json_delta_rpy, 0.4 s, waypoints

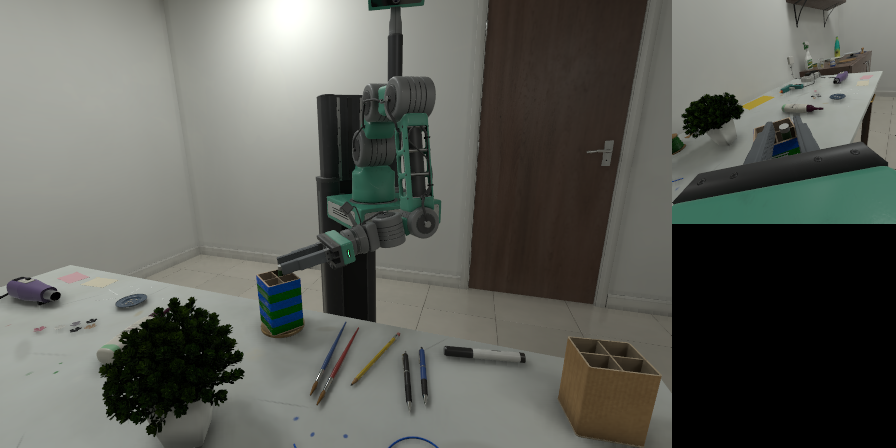R 351 -376 134, -2 -99 -17, -100 2 0, 33. Camera 1009 -512 392, -90 35 -25, 37 93 -4

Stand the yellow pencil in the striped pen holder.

{"arm": {"position": {"x": -0.1, "y": 0.0, "z": 0.0}, "grip": 0.34}}
